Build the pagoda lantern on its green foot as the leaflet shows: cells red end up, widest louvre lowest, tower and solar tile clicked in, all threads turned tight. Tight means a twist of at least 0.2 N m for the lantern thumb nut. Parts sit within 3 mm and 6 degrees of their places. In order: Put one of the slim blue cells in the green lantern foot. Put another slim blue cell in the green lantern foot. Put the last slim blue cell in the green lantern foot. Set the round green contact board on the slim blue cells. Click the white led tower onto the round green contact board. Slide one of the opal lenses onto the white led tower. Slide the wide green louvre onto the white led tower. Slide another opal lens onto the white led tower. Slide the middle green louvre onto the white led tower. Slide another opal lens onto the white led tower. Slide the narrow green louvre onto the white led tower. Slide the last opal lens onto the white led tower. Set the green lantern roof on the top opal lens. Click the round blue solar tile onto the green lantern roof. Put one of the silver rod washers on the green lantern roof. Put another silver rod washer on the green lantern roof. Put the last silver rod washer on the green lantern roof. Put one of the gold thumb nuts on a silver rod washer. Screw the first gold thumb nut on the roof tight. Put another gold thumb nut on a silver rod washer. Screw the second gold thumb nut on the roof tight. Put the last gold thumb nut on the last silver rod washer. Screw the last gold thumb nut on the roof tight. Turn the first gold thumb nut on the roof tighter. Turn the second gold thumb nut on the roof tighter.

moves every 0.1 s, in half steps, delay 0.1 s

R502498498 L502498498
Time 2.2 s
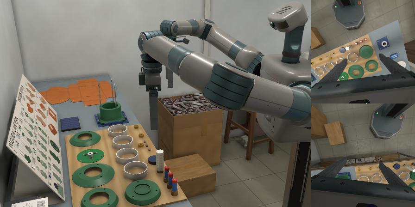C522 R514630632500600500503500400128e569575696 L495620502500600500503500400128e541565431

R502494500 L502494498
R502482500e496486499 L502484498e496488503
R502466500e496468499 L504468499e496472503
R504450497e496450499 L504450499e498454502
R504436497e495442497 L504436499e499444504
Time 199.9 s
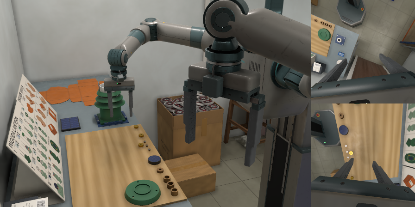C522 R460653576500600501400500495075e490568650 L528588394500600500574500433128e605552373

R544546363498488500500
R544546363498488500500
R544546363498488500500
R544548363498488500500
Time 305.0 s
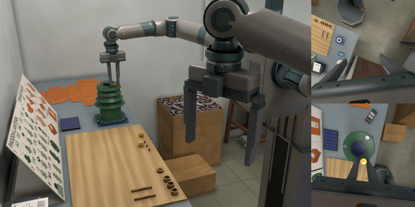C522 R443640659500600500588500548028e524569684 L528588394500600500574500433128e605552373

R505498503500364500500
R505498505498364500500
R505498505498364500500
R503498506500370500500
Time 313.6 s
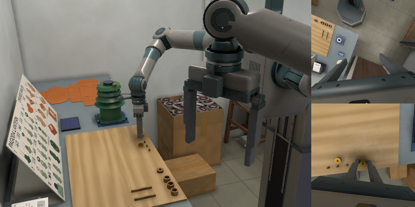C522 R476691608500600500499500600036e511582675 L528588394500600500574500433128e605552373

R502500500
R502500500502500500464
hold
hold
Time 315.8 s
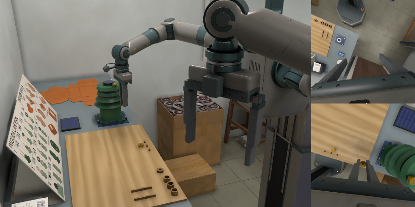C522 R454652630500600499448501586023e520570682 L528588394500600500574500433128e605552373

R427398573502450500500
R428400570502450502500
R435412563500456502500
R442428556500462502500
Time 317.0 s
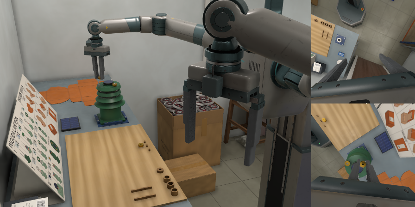C522 R421631662501600499406501535023e506563669 L528588394500600500574500433128e605552373

R488516514502492502500
hold
R500502502500498502500
hold
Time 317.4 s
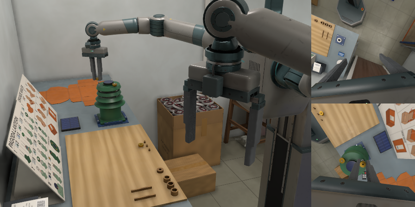C522 R419634664500600500405500532023e505564668 L528588394500600500574500433128e605552373

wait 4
R504496499
hold
hold
hold
R504498499
hold
hold
hold
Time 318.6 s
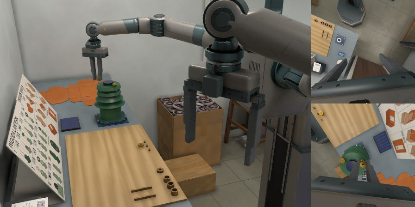C522 R420634663500600500405500532023e505564669 L528588394500600500574500433128e605552373

R504506499
R504514497500502500500
R504518497
R502516500
R502514500
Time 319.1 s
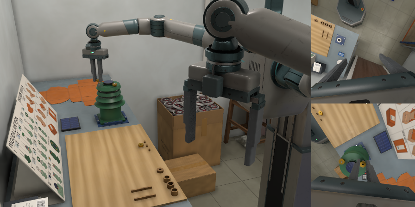C522 R420636663500600500405500533023e505565669 L528588394500600500574500433128e605552373

R502514500
R504516499
R504516499
hold
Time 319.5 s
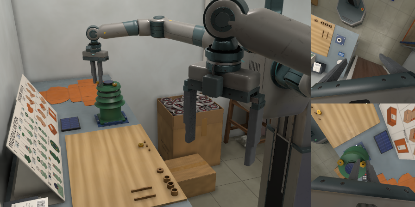C522 R420639663500600500405500533023e505566669 L528588394500600500574500433128e605552373

R502506500
hold
hold
R502500500500542500500
R500500502500584500500
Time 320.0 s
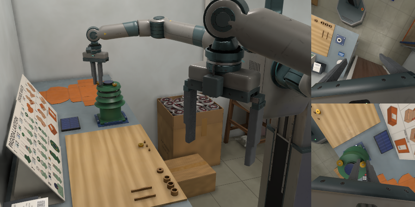C522 R420640663500600500406500533023e505566669 L528588394499600500574500433128e605552373

R498500502500618500500
R499500504500630500500
R501500504500636500500e492494491
R501500504500636500500
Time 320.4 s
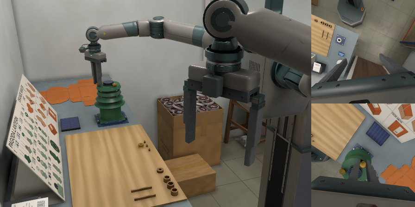C522 R419640664500600500434500575023e504567668 L528588394500600500574500433128e605552373

R503500504500636500500
R505498503500636500500
R505498503500638500500
R507498503500630500500
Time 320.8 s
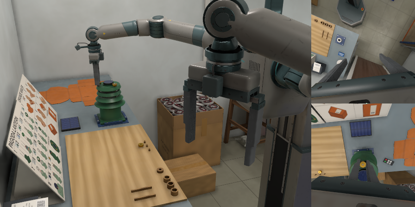C522 R419640665500600500513500599023e504566668 L528588394500600500574500433128e605552373

R506498501500596500500
R506498499500548500510
R503498495500480500506
R501498496500424500500e492498491
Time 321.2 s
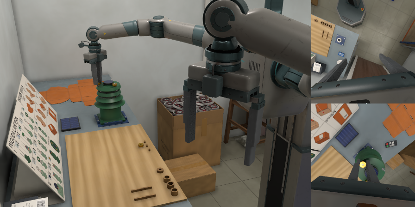C522 R419640665500600500557500582033e505566668 L528588394500600500574500433128e605552373

R501498496500386500500
R501498496500370500500
R503496493500366500500
R503496493500364500500
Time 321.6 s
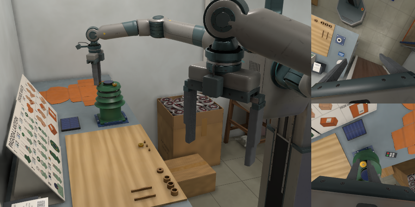C522 R419640664500600500502500600029e504566668 L528588394500600500574500433128e605552373

R505496495500364500500
R505498495500364500500
R505498495500364500500e500500498
R508498497500370500500
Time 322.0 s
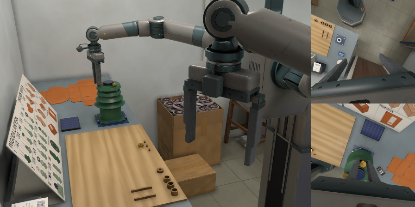C522 R419640664500600500433500575029e505567669 L528588394500600500574500433128e605552373

R506498499500406500500
R504498499500454500472
R502498500500520500500
R500498502500576500500
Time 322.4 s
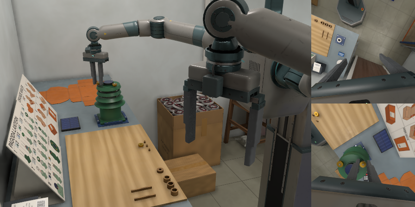C522 R420640663500600500407500535024e505567669 L528588394500600500574500433128e605552373

R498498502500614500500
R499498504500630500500e492494489
R501498504500634500500
R501496504500636500500
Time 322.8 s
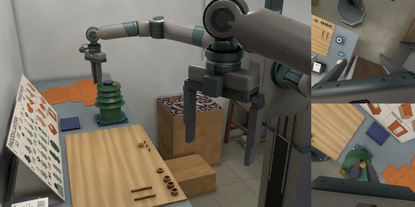C522 R419640664500600500435500576024e505566668 L528588394500600500574500433128e605552373

R503496504500636500500
R503496504500636500500
R505496503500636500500
R507496503500630500500
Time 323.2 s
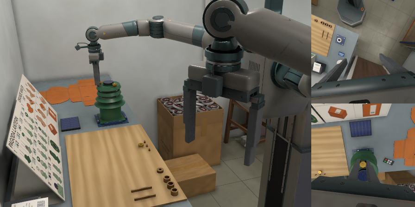C522 R419640665500600500504500600024e504566668 L528588394500600500574500433128e605552373

R506496501500594500500
R506496499500554500500
hold
R504496497
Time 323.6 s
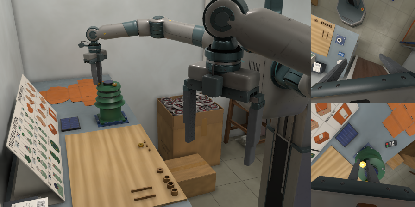C522 R419640666500600500559500581024e505566668 L528588394500600500574500433128e605552373

hold
hold
R503496495500458500510e490494491
R503496493500416500504
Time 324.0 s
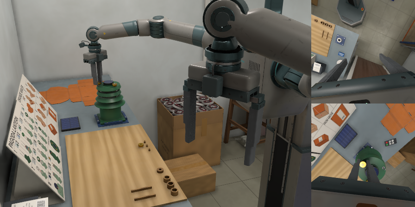C522 R419640666500600500560500580024e505566668 L528588394500600500574500433128e605552373

R503496493500380500500
R501498494500368500500
R501498494500364500500
R503498493500364500500
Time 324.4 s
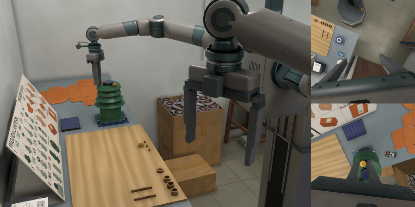C522 R419640664500600500503500600028e504566668 L528588394500600500574500433128e605552373

R505498495500364500500
R505498495500364500500e500502498
R507498495500364500500
R508498497500370500500
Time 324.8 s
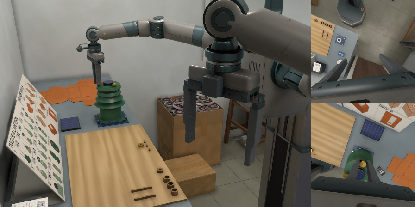C522 R419640664500600500441500581028e505566668 L528588394500600500574500433128e605552373

R506496499498406500500
R504498499498452500472
R502498502500520500500
R500498502500576500500
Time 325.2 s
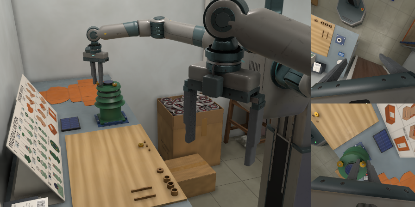C522 R420640663500600500407500536024e505567669 L528588394500600500574500433128e605552373

R498498502500614500500e490494489
R499498504500630500500
R501498504500634500500
R501498504500636500500
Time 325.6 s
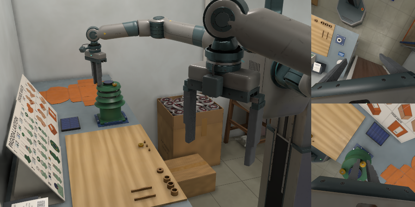C522 R419640664500600500435500576024e505566669 L528588394500600500574500433128e605552373

R503498506500636500500
R503498506500636500500
R505498505500636500500e493492493
R505498503500630500500
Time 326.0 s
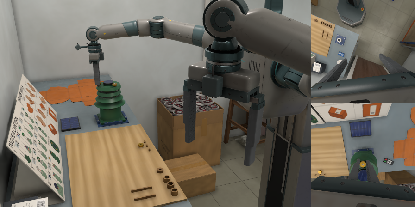C522 R419640665500600500513500599024e505566668 L528588394500600500574500433128e605552373

R505498503500594500500
R504498499500548500510
R504498497500480500504
R501498496500424500500
